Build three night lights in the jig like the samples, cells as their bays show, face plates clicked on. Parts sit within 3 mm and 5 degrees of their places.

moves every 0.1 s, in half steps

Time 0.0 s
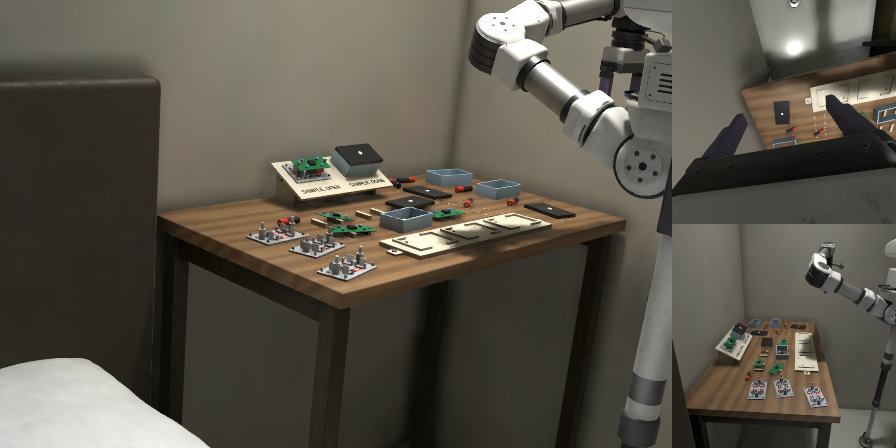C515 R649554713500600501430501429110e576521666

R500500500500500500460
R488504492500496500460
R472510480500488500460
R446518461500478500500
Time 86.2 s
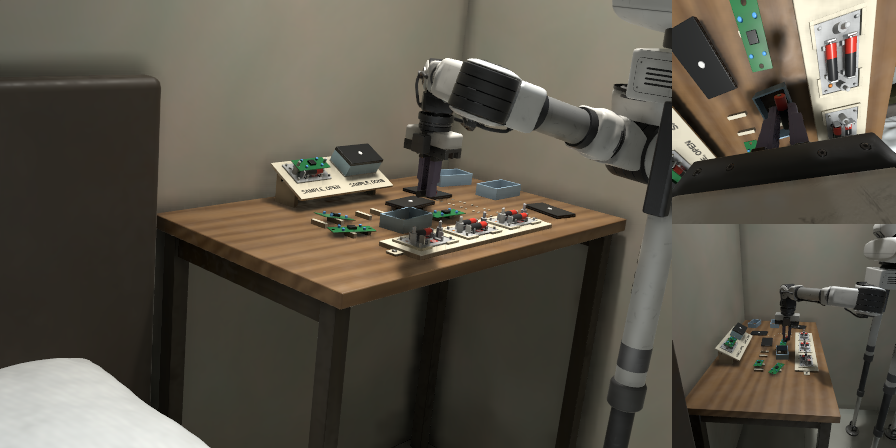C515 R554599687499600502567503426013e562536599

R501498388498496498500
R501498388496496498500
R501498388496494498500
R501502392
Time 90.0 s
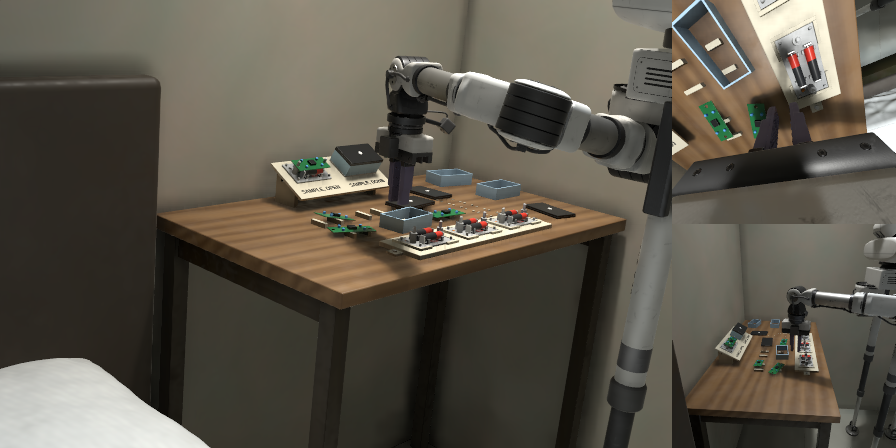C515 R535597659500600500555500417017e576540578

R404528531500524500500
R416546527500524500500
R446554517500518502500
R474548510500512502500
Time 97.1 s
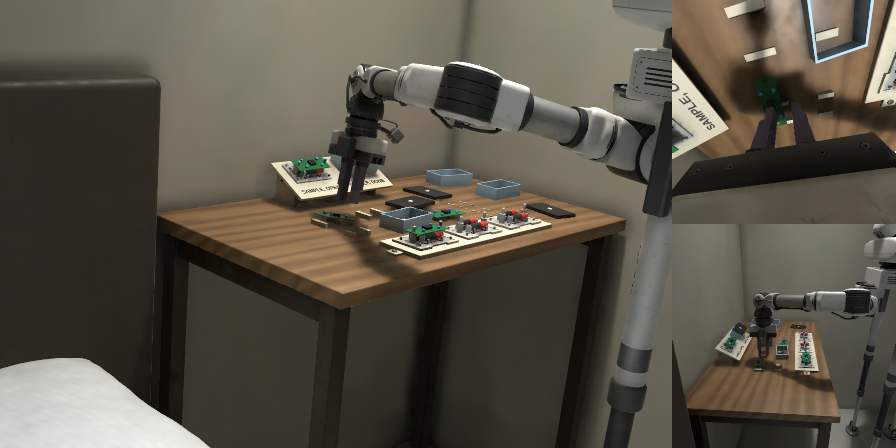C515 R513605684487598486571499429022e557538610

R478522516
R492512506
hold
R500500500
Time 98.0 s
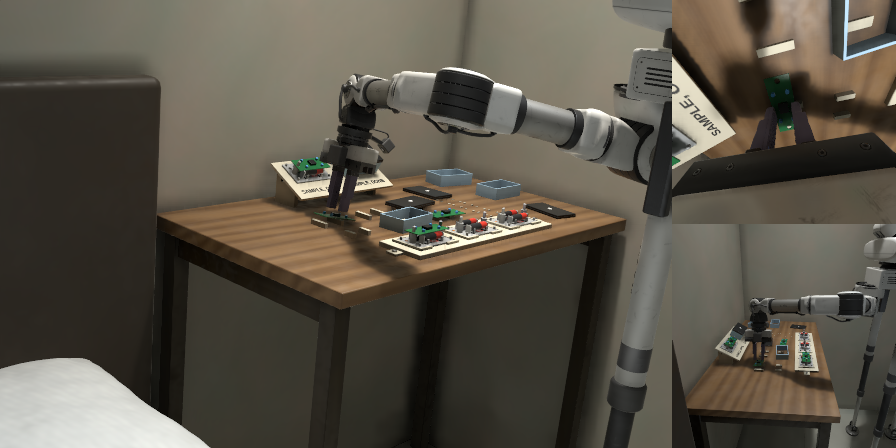C515 R510610686485598485571500429022e555540613

R496516498
R498512498
R498510498
hold
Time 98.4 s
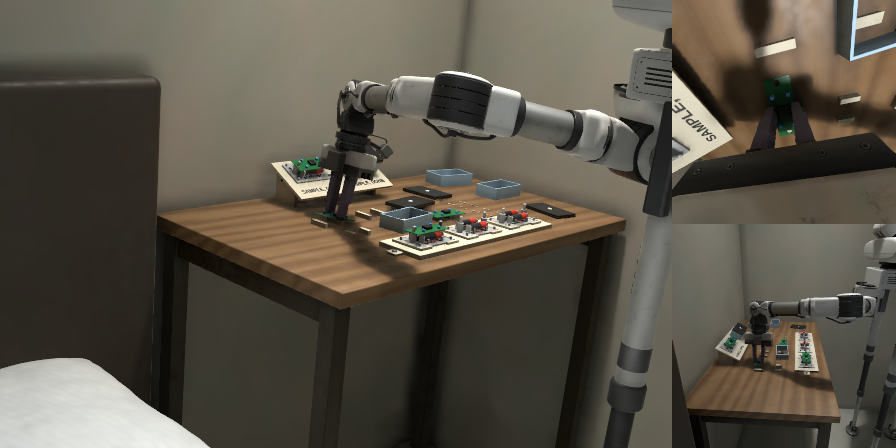C515 R509613686485598485571500429022e555542613

hold
hold
hold
R500500500500500500488
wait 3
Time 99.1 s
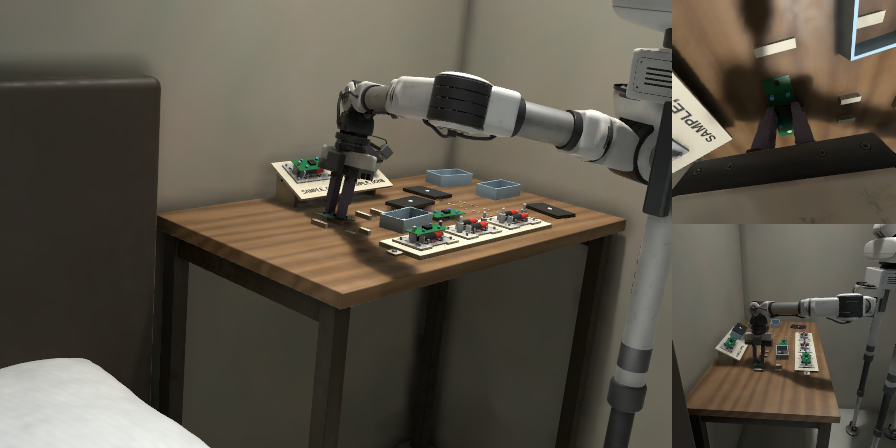C515 R509613686485598485571500429014e555542613

hold
hold
R504490500
R508472500500500500497
R526456498502500498497
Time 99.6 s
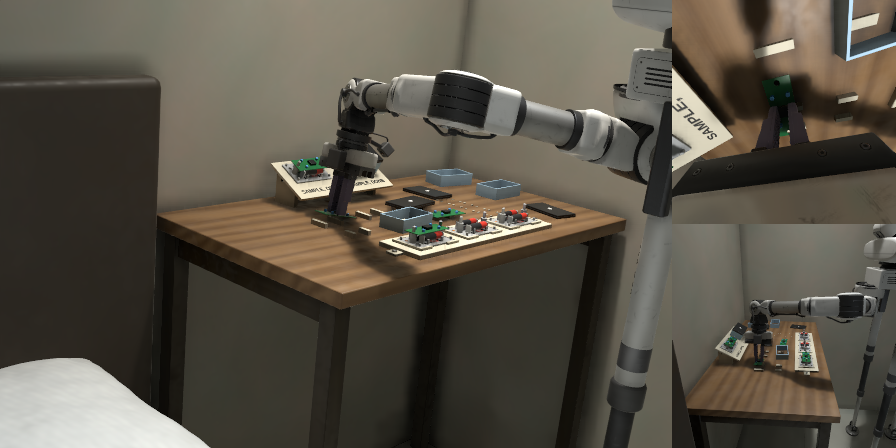C515 R510612686485598485571500429013e555541612

R554448495504500494497
R582454493506500494506
R598466491506500494500
R604482491506500492500
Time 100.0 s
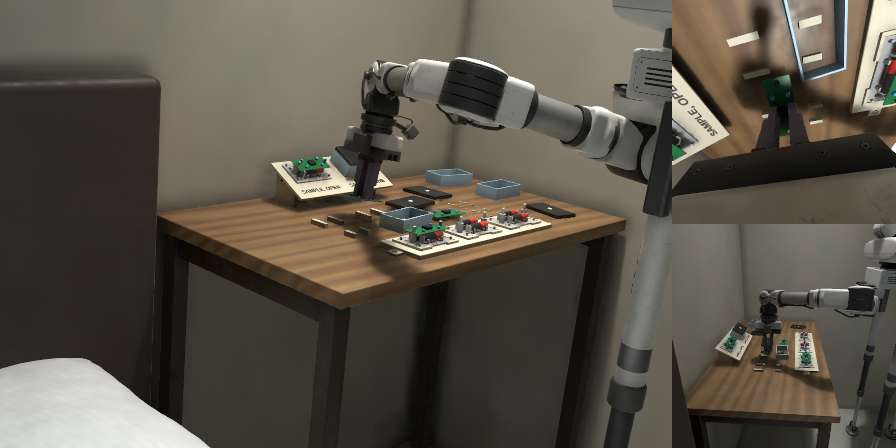C515 R524602685488599489571501429013e559535605

R608492489506500492500
R608498489506500492500
R608500489506500492500e516506464
R608500491506500492500
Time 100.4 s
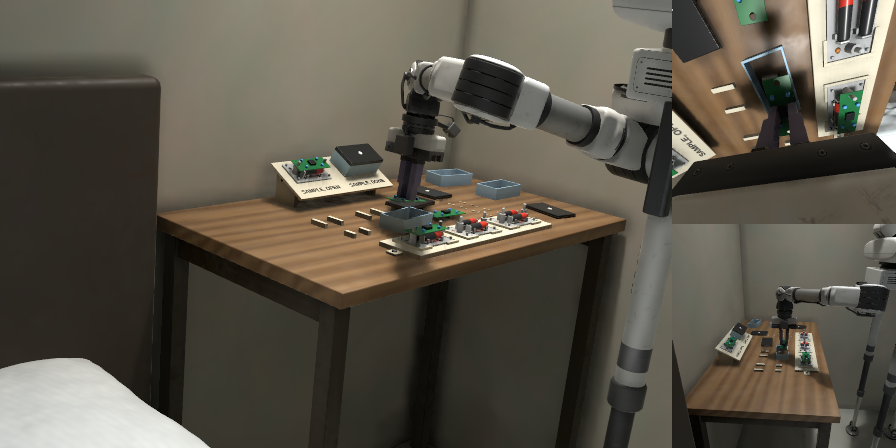C515 R543601683492599493571501429013e563534597

R610502491506500492500
R608502491506500492500
R604504491506500492500
R588506493506500494500
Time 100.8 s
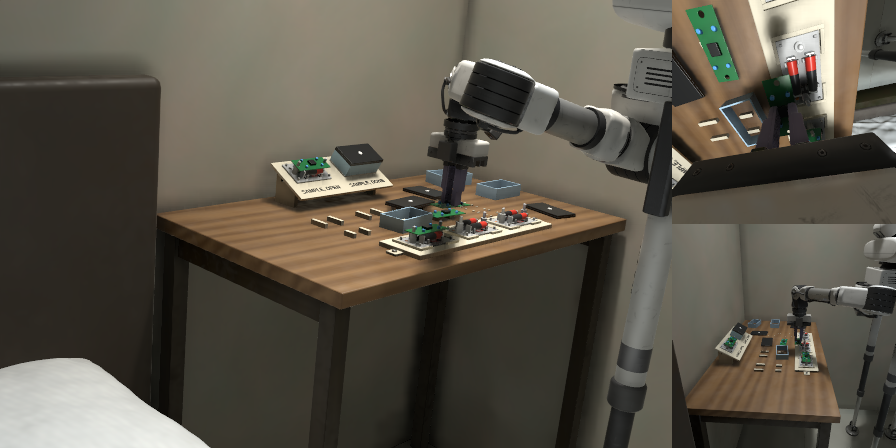C515 R568601681497600498571500429013e566535592

R564508493504500494500
R538506496
hold
hold
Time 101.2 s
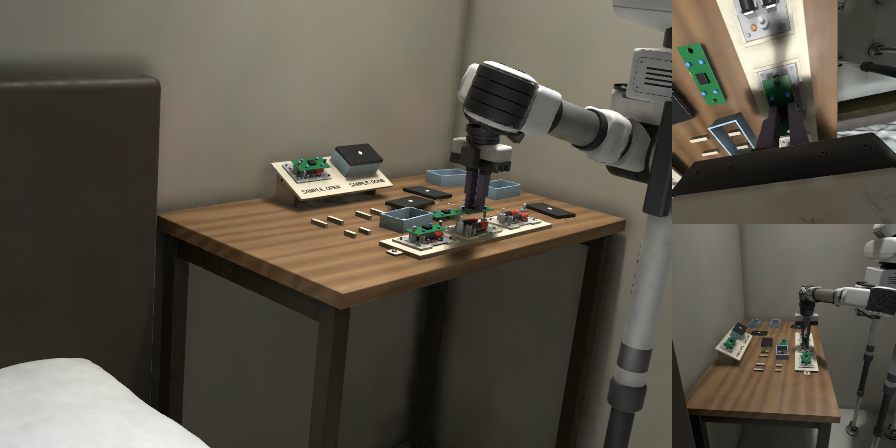C515 R577602680500600500571500429013e567535591

R500500500
hold
R500502500
R500506500
R498510500
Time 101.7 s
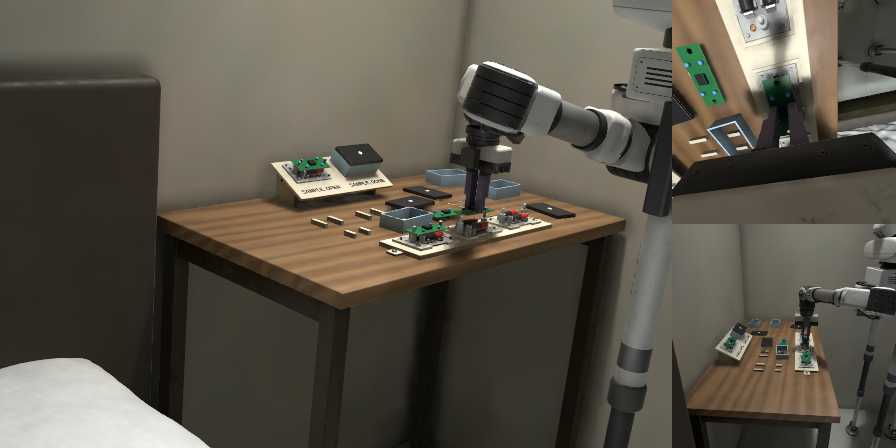C515 R577603680500600500571500429013e567536591

R498512500
R500514500
R500516500
R500516500
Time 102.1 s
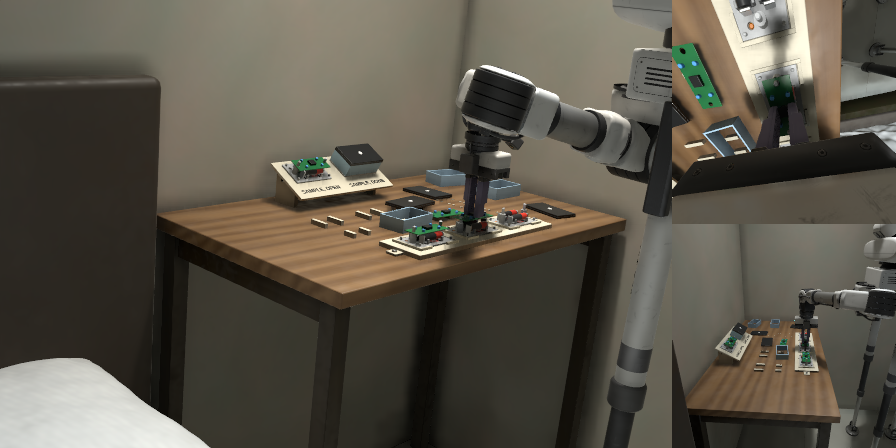C515 R577606680500600500571500429013e566537591

R500512500
R500508500
R500504500
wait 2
R500502500500498500510
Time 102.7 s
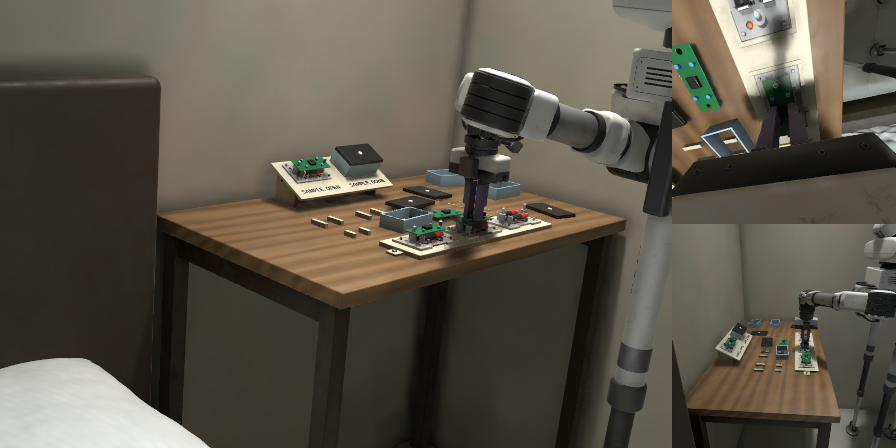C515 R577607680500600500571500429013e566538591

R500502500500498500509
hold
hold
R498492500
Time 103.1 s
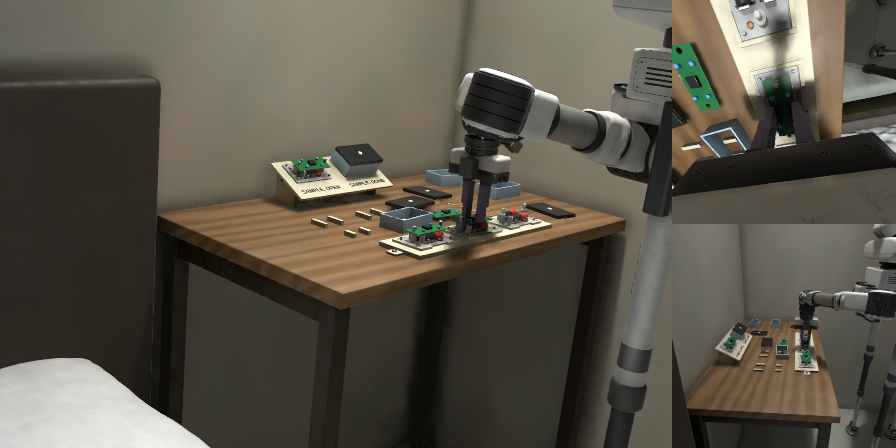C515 R577607680500600500571500430022e566538591

R498476502
R494470520500502500500
R485480554500506500500
R475494584500508500500
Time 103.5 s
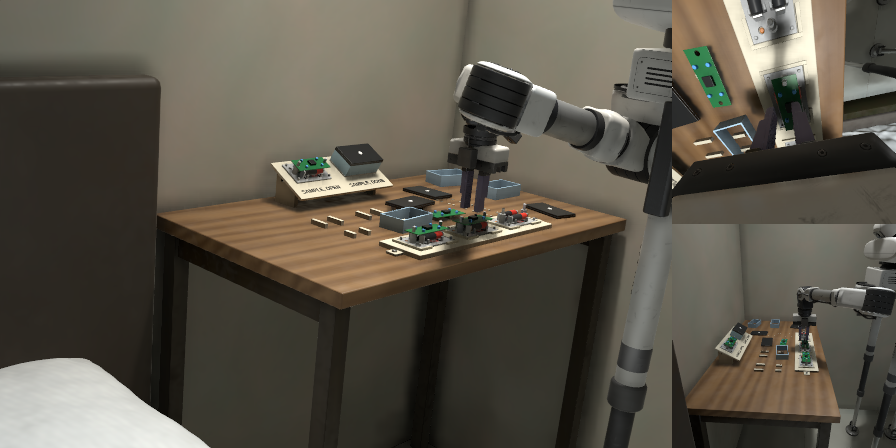C515 R576603685500600500570500429022e564536595

R471502598500508500500
R471506596500506500500
R473514592500506500500
R477520576
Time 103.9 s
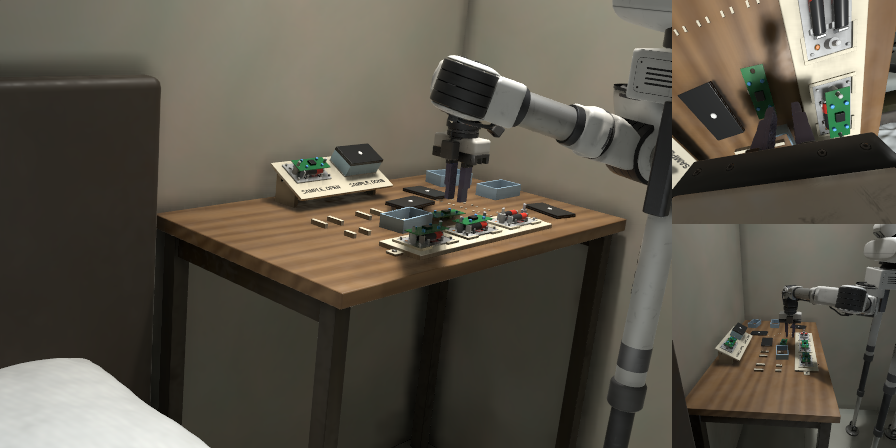C515 R570604704500600499567499425022e555536615

R485524550502504500500
R494520524
R498510508
hold
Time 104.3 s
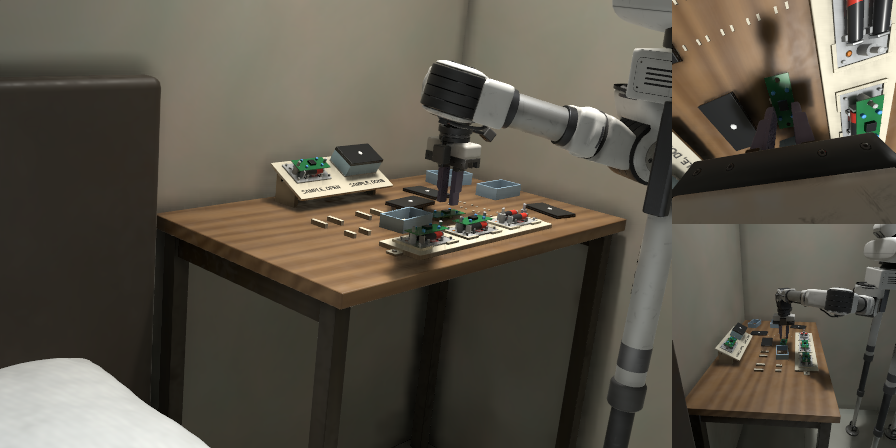C515 R568608711500600500565500424022e553539622

R500500500
hold
R500502500
R500512500500502500500
R500520500
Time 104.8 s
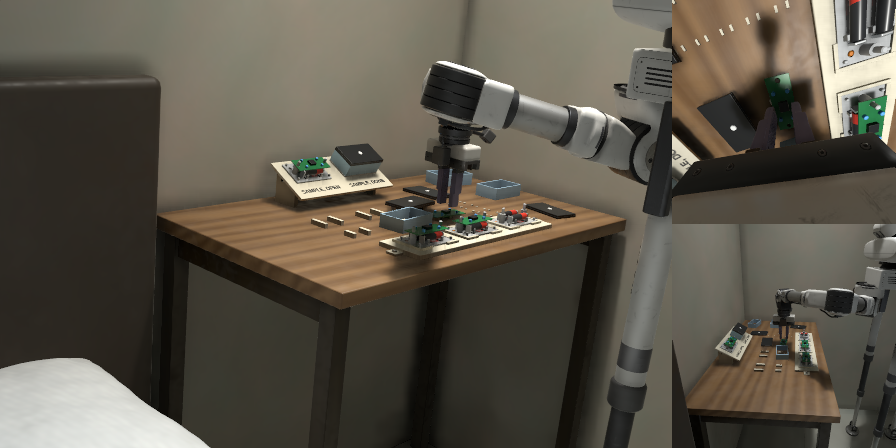C515 R568609711500600500565500424022e553539622

R500522500
R498516500
R500512500
R500510500
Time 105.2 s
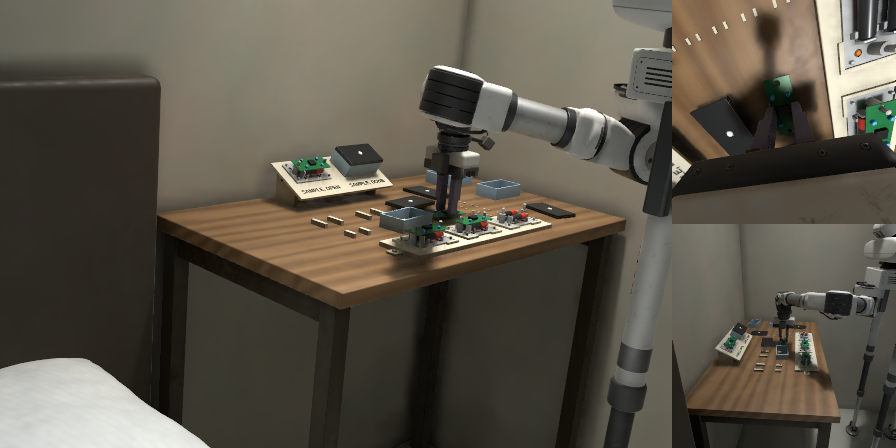C515 R568612711500600500564500424022e553541622

hold
hold
hold
R500500500500500500488
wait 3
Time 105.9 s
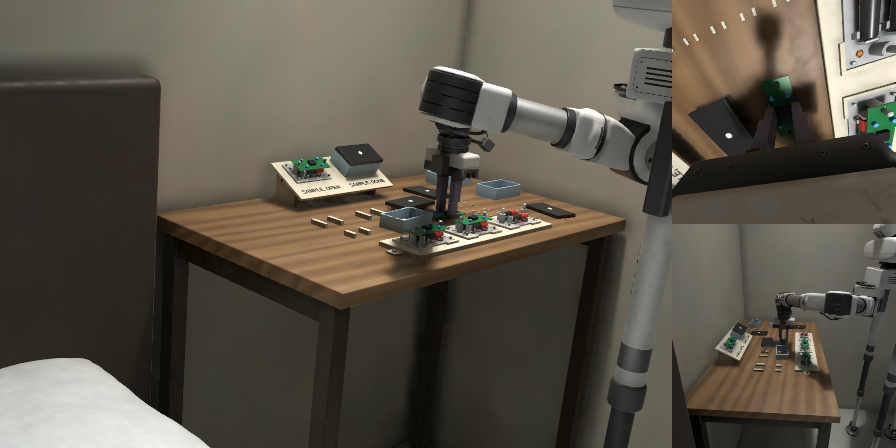C515 R568613711500600500564500424018e553541622

hold
hold
R502490500
R508472498500498500497
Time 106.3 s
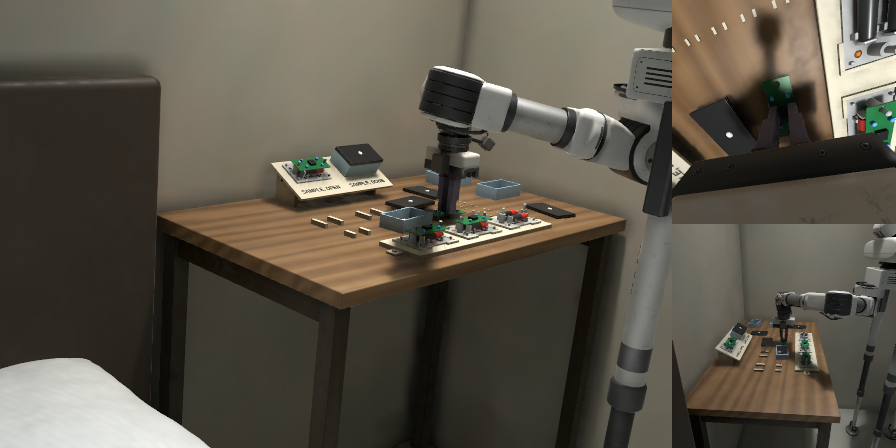C515 R568612711500600500565500424013e553541622

R526456494500496502497
R556450491500496502497
R582458487498496500506
R598472483498494500500
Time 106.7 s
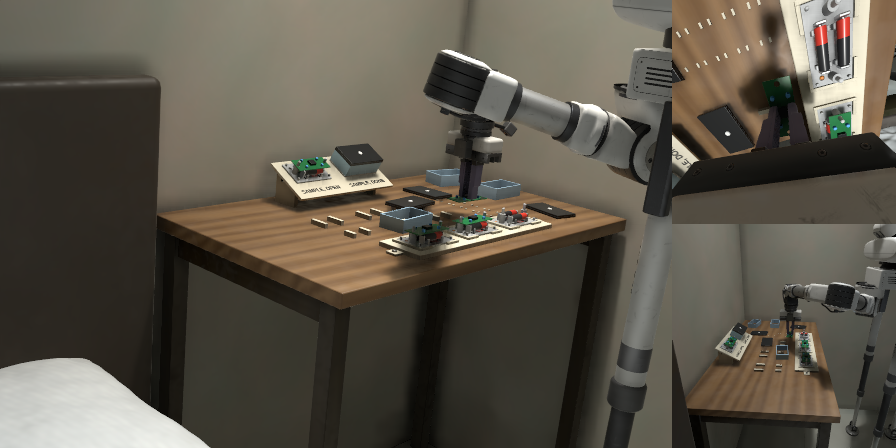C515 R580603709500600500567500426013e554535622

R602486483500494500500
R602494483500494500500
R588498485500494498500
R564502491
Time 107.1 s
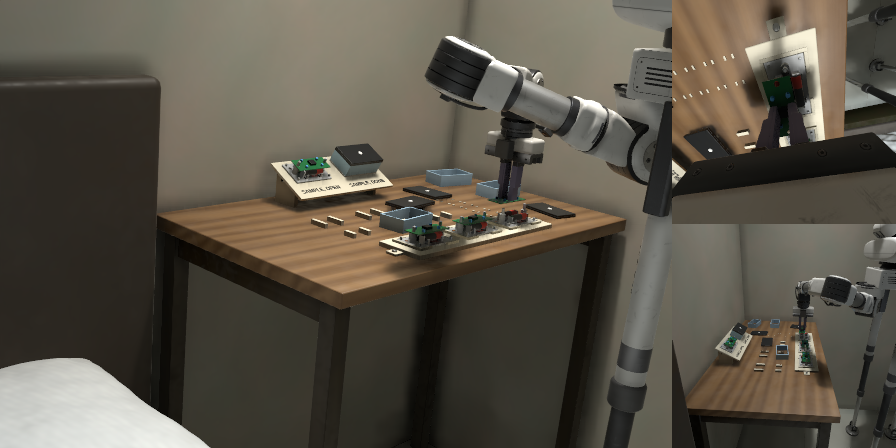C515 R598601706499600500570501428013e555530627

R538504494500498498500
hold
hold
hold
hold
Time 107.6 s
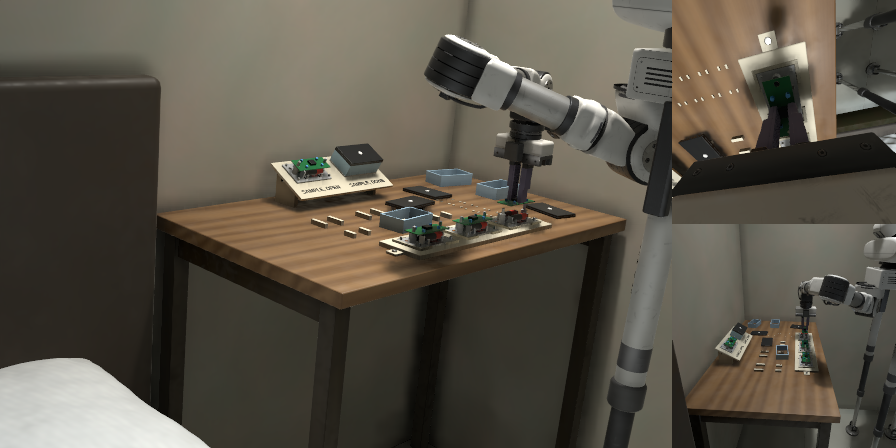C515 R603602705500600500570500429013e555530630

R498506500
R496510502
R496510502500502500500
R498506502
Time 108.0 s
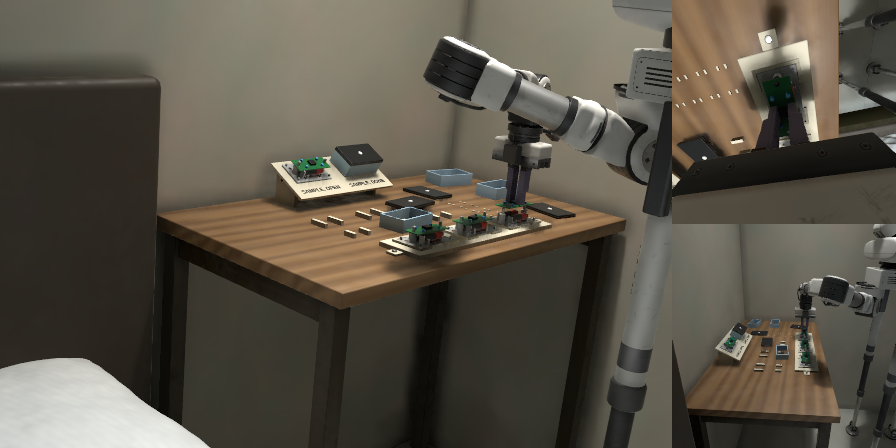C515 R602604705500600500570500428013e555530630

R500508500
R500512500
R500512500
R500512500
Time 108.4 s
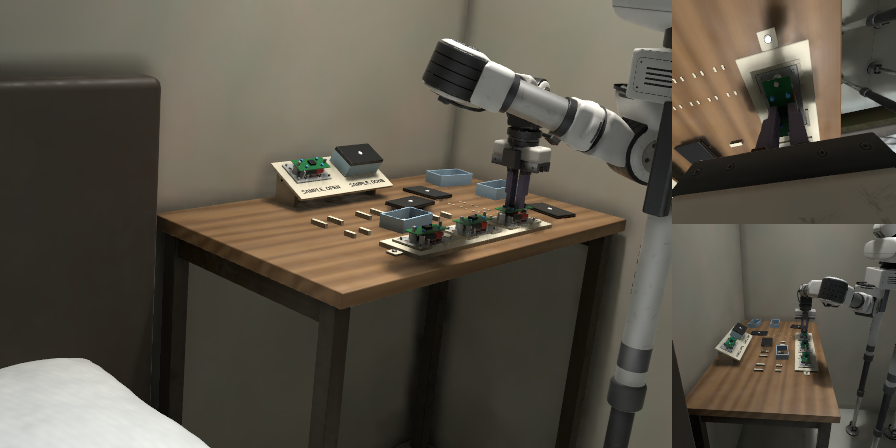C515 R602606706500600500570500428013e554531630

R500510500
R500510500
hold
hold
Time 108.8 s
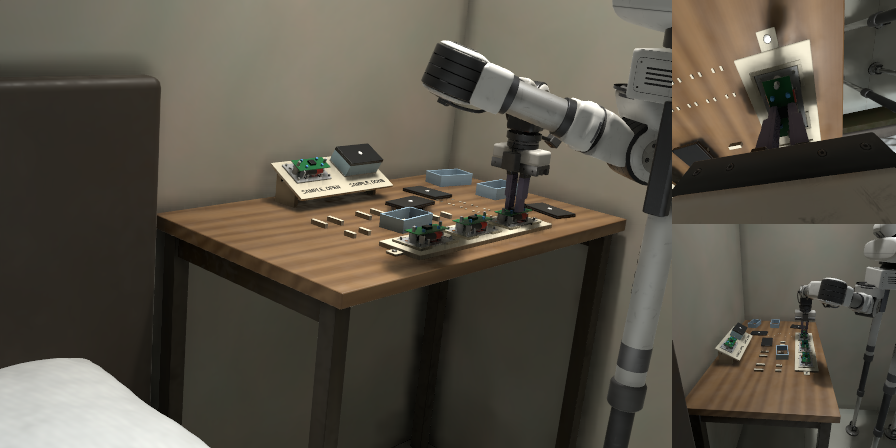C515 R602607706500600500570500428013e554532630

hold
R500502498500500500540
R500502498500500500540
R500502500500500500540
R500502500500500500540
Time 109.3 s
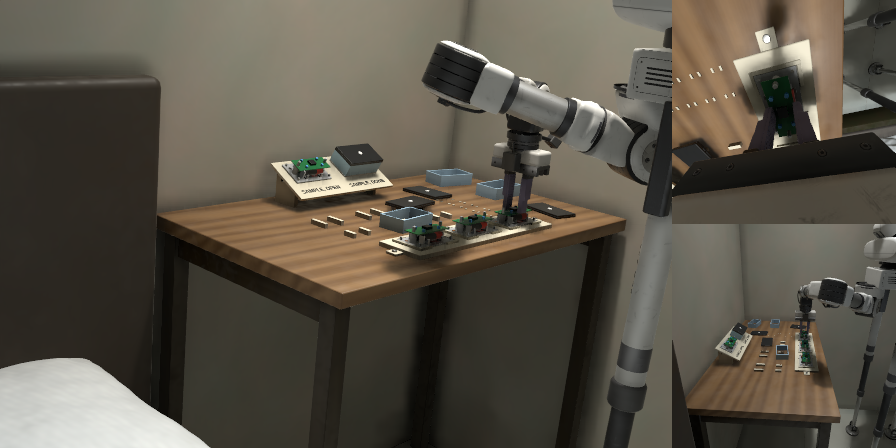C515 R602607705500600500570500428033e554532630

R500500500500500500540
R500500500500500500532
hold
hold
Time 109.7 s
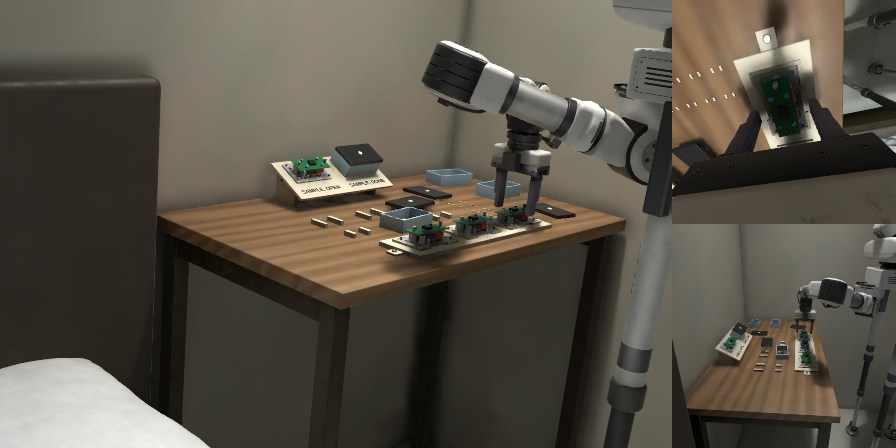C515 R602607705500600500570500428072e554532630

hold
hold
R498492506
R496478518
R490468542500502500500
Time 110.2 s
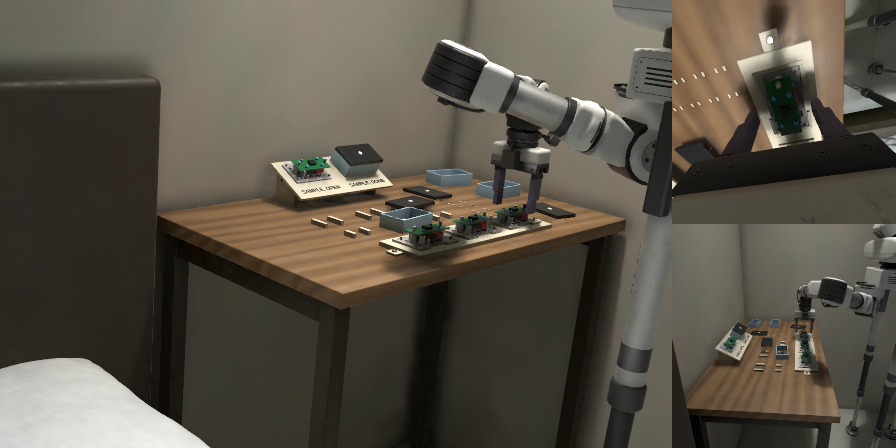C515 R602605707500600500570500428072e554531631

R483470572500506500500
R477478596500506500500
R475488606500506500500
R473494608500506500500
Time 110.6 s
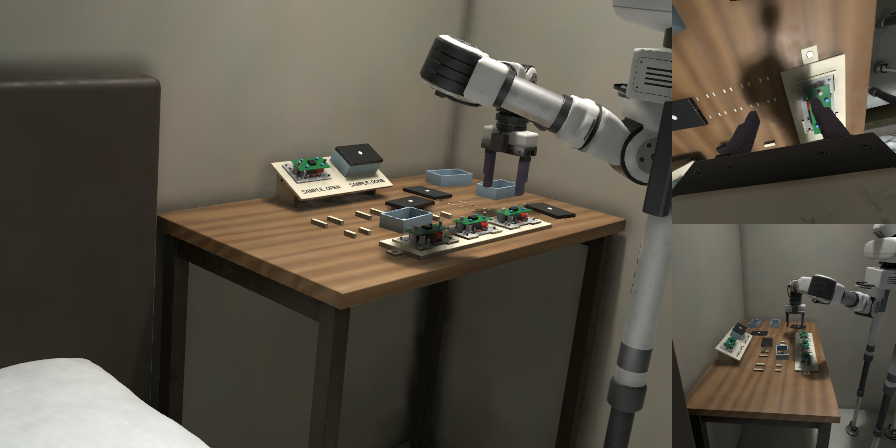C515 R597601724500600500567500426072e554531645

R473498610500506500500
R473500610500506500500
R473502610500506500500
R473500610502506500500
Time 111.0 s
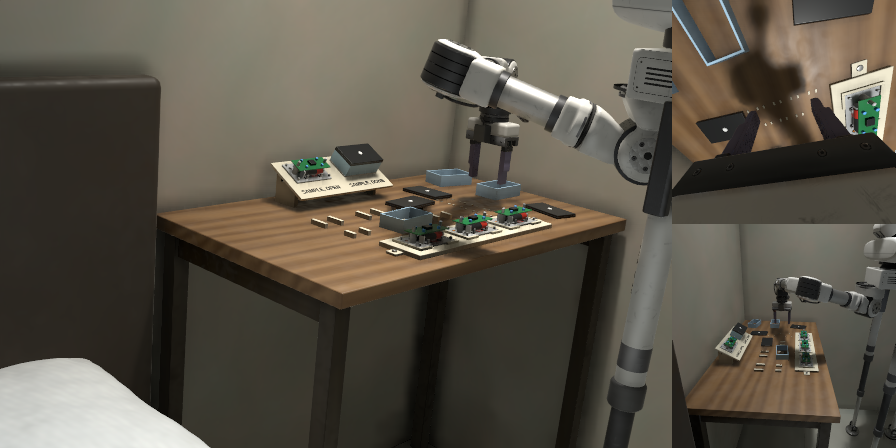C515 R592600746500600499564499423072e557534663

R473500612502506500500
R473502612502506500500
R473502610500506500500
R473502610502506502500
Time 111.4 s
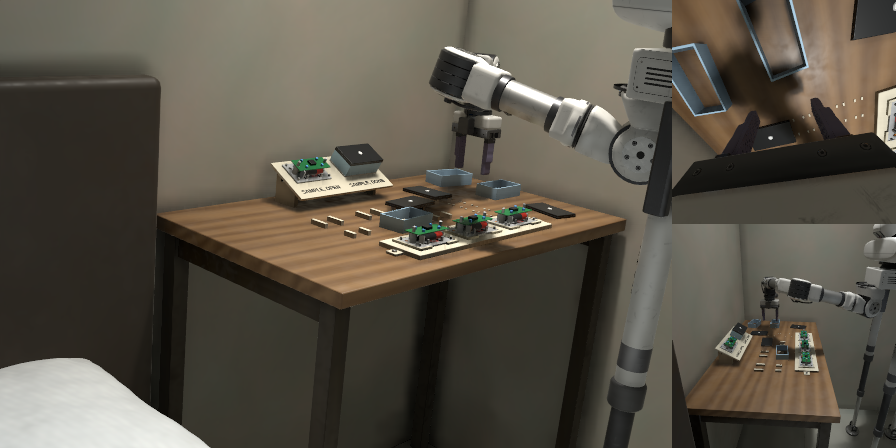C515 R586600768501600499561499421072e563538681

R473504610502506502500
R473508608502506500500
R473514606502506500500
R477520590502506500500
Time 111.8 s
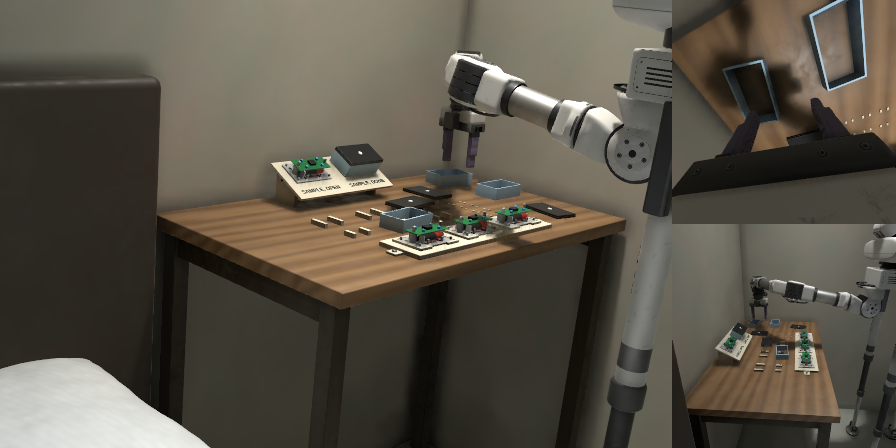C515 R581601790501600500557499418072e575543699

R485526562
R492522534
R494512514
hold
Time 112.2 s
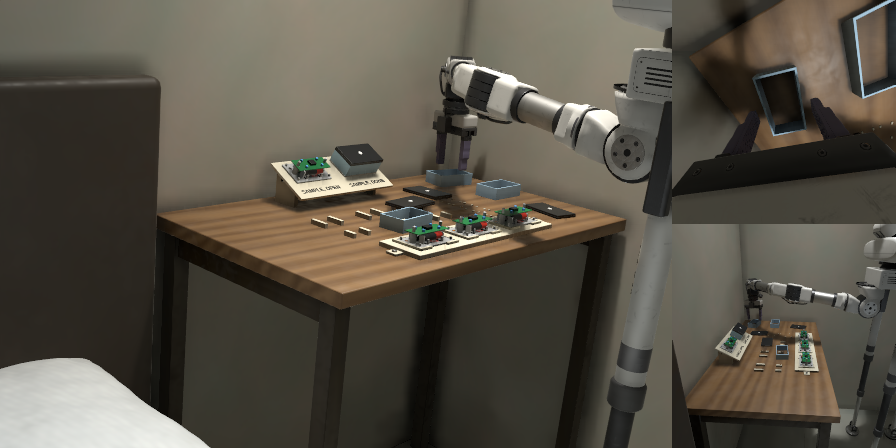C515 R579605798501600500556500417072e583548708

hold
hold
R500510500
R500518500
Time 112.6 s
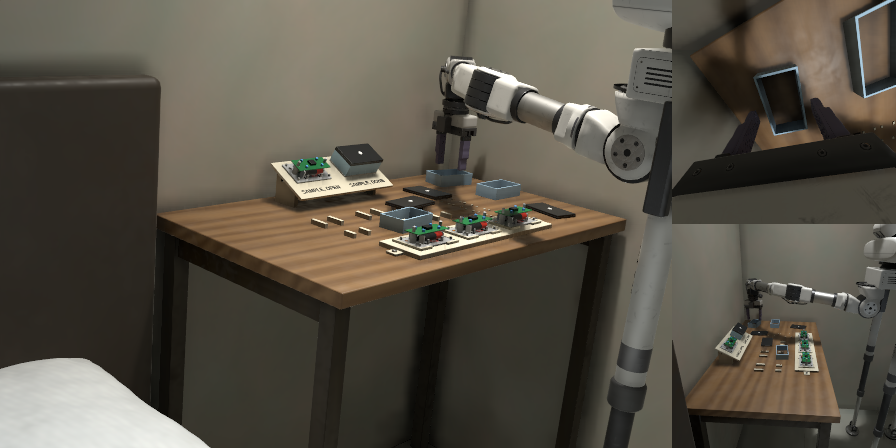C515 R578605798500600500556500417072e583548708

R500524500
R498520500
R500520500
R500518500
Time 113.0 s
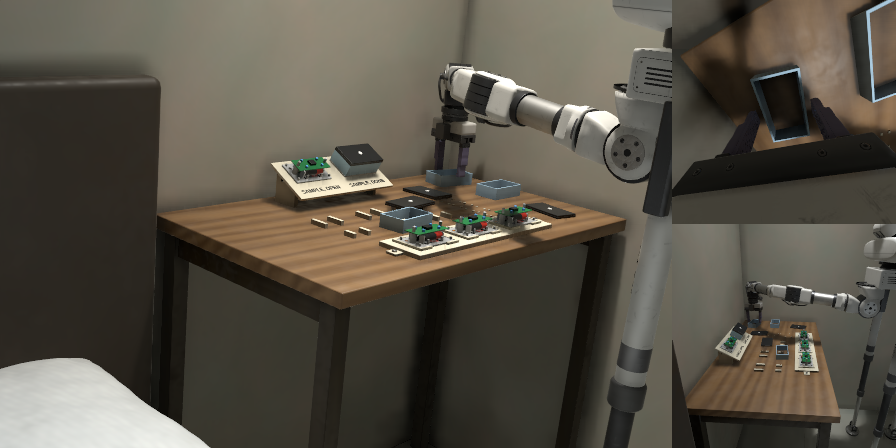C515 R578610798500600500556500417072e583550708

R500516500
R500510500
hold
hold
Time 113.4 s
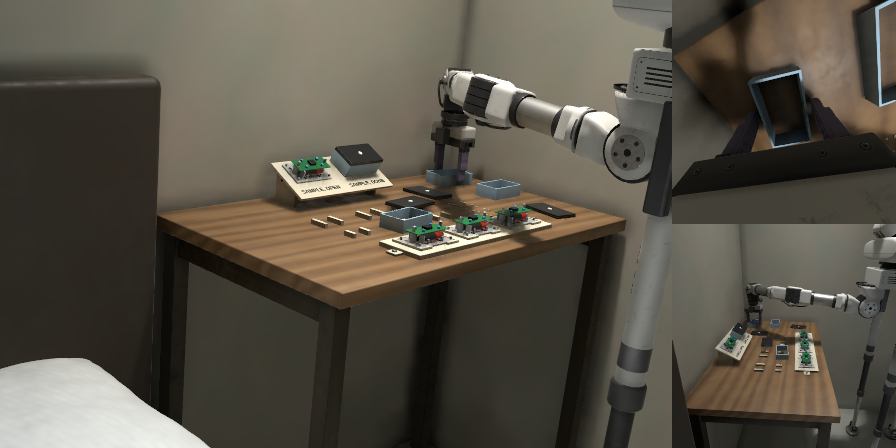C515 R578612798500600500556500417072e583551708

R500500500
hold
hold
R500500500500500500482
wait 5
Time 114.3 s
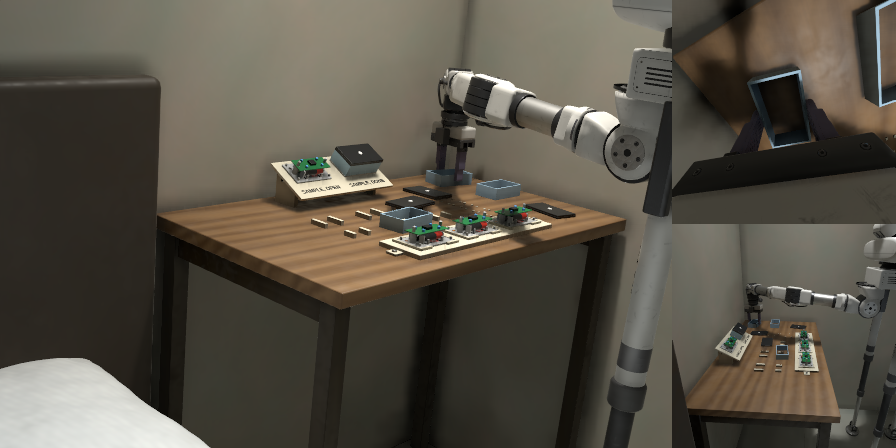C515 R578612798500600500556500417057e583551708

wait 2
R500488498500500500496
R500466498
R496446478
R489436446500498500500
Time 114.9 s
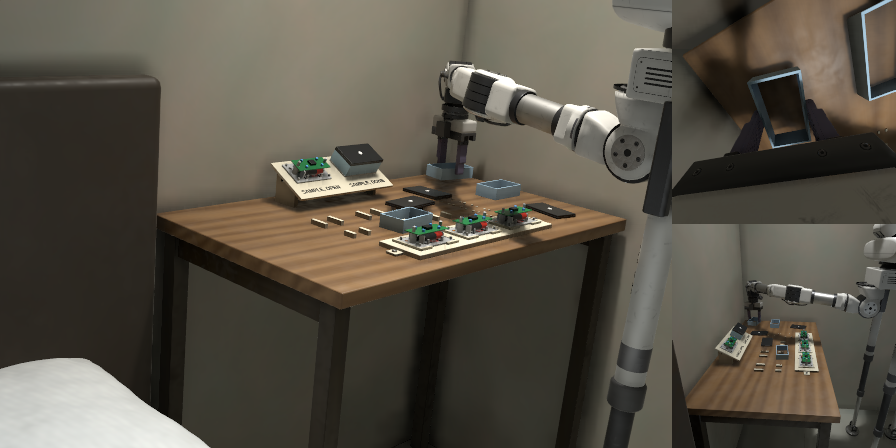C515 R578606797500600500556500417057e581548706

R481444412500496500500
R479460392498494500500
R479478384498496500500
R477490382498496500500
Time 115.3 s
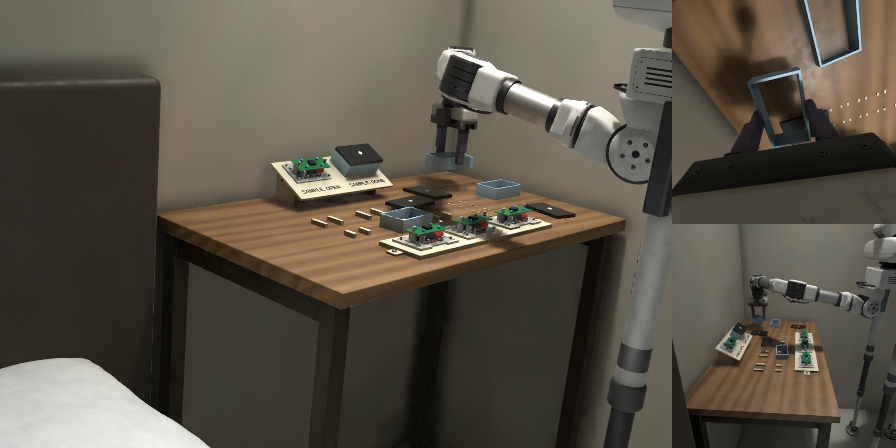C515 R575598777499600500558501419057e566540687

R477496380498496500500
R477498380498494500500
R477498380
R477498380500496498500
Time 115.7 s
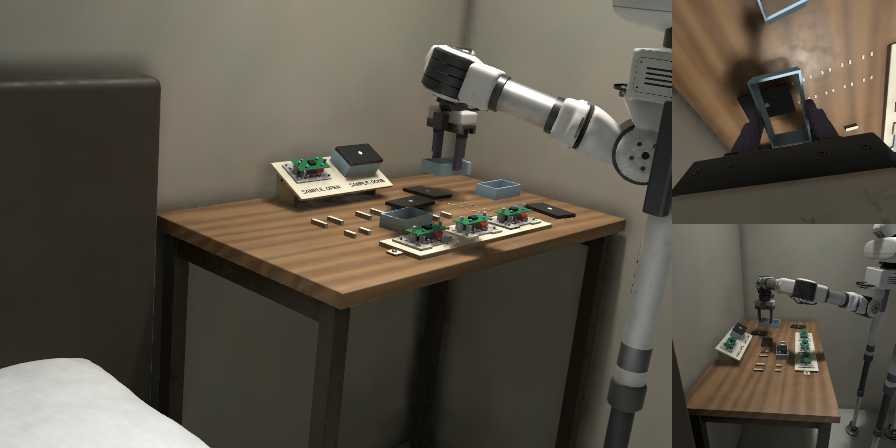C515 R570597753499600500561501421057e556536664

R477498380500496498500
R477496382500496500500
R477496382498496500500
R479498382498494500500
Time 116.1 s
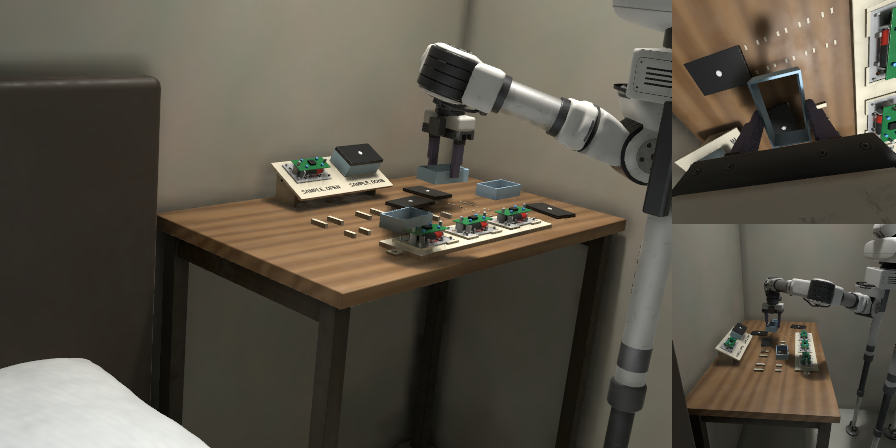C515 R566597730499600501563501422057e553533640

R479500380
R477498380500496500500
R477498382500496498500
R477498382500494498500
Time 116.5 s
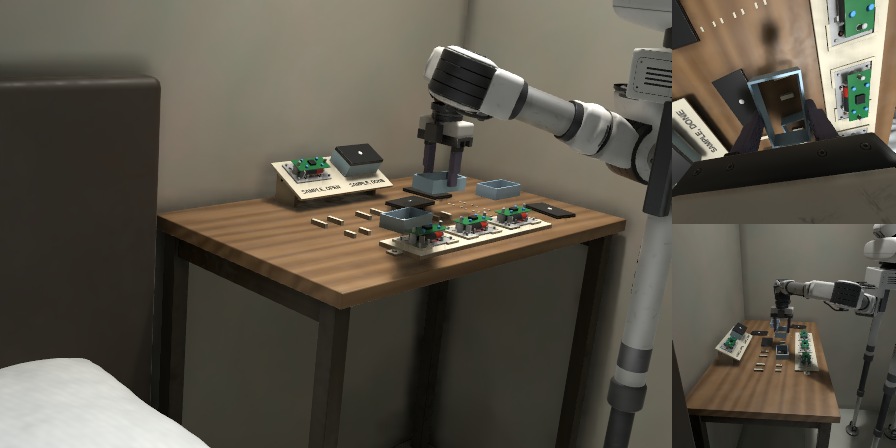C515 R561597706500600501565501424057e557533615

R477498382
R477498382498496500500
R479498384498496500500
R479498384498496500500
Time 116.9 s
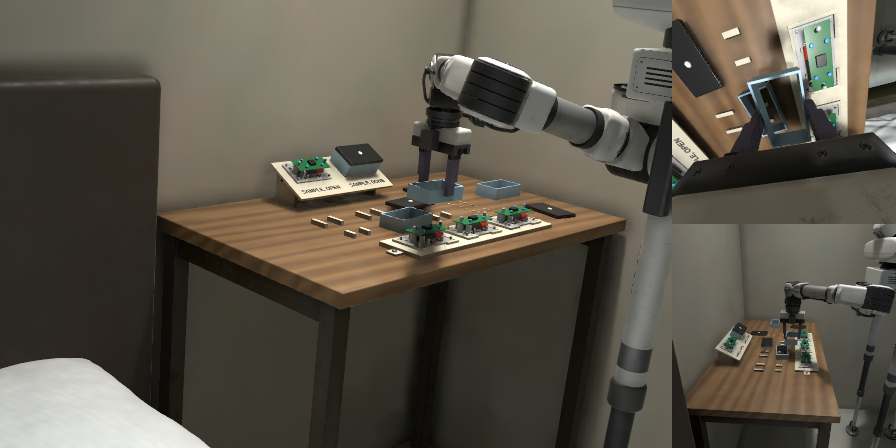C515 R558596685500600500568500426057e566535591

R479498384500496500500
R479500386500496500500
R481506404500496500500
R487514436498496500500
